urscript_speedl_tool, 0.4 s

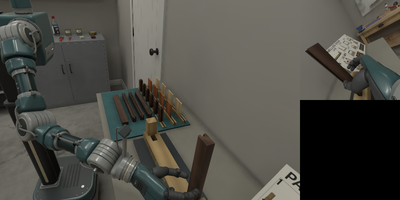R 100 403 275, 93 29 25, 26 -2 -96, 38, tips 15 22 124, 24 74 125, 7 75 125, -10 40 65, -22 39 59. Base. Camera 571, 1 51 86, 100 -1 0

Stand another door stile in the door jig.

speedl(in_tool([0.091, -0.076, -0.079, 0.14, -0.17, -0.18]), a=5)
rq_move(144)
set_thumb([0.000, 0.000, 0.000])
set_index([0.000, 0.000, 0.000])
set_middle([0.000, 0.000, 0.000])
set_ring([0.002, 0.001, 0.001])
set_little([0.000, 0.000, 0.000])
set_base([0.000, 0.000, 0.000])
